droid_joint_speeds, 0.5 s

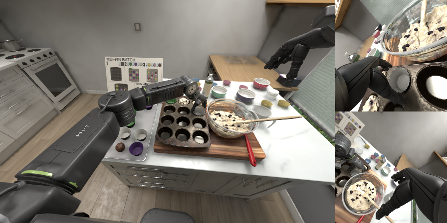R joints 157 59 -126 108 101 -77 43, 477 -279 1292, 0 0 -100, 100 0 0, 81, tips 13 -10 103, 18 89 104, 3 90 105, -11 90 102, -24 88 86. L joints 84 2 -88 58 82 -51 4, 616 -117 1006, 0 1 -100, -61 79 0, 80, tips 13 7 104, 20 -85 105, 5 -86 106, -9 -35 51, -18 -34 45. Torso joints 766. Base. Camera 136 6 1439, 71 8 -70, 11 -99 0

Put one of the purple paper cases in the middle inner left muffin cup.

[0.00, 0.00, 0.00, 0.00, 0.00, 0.00, 0.00, 0.00, 0.000, 0.000, 0.000, 0.000, 0.000, 0.000, 0.000, 0.000, 0.000, 0.000, 0.000, 0.000, 0.000, 0.000, 0.000, 0.03, 0.46, 0.04, 0.25, 0.14, -0.03, -0.18, 0.00, 0.000, 0.000, 0.000, 0.000, 0.000, 0.000, 0.000, 0.000, 0.000, 0.000, 0.000, 0.003, -0.001, 0.000, 0.004, -0.001, 0.000, 0.000, 0.000]
